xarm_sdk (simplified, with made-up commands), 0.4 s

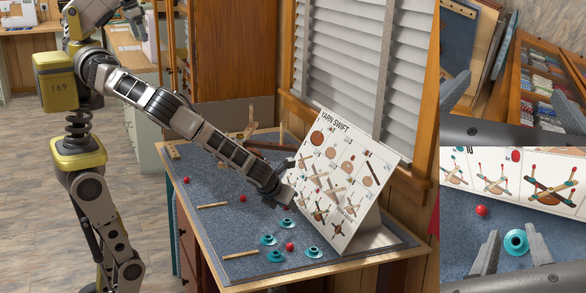R 458 -585 75, 61 24 -75, 36 -93 -1, 35. L 324 340 437, 26 0 -97, 0 100 0, 110. Base. Camera -227 -1614 778, 38 84 -39, 90 -43 -2
right.set_servo_cartesian([457.6, -585.4, 74.9, -179.6, -41.3, 20.9])
right.set_gripper_position(269)
left.set_servo_cartesian([324.2, 339.6, 437.3, -180.0, 14.9, -179.9])
left.set_gripper_position(850)
base.move(0.0, 0.0, 0.0)

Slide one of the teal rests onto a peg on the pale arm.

right.set_servo_cartesian([457.3, -583.9, 62.8, -179.9, -41.3, 20.9])
left.set_servo_cartesian([324.0, 339.7, 437.2, -180.0, 14.9, -179.9])
base.move(-0.1, 0.0, 0.0)
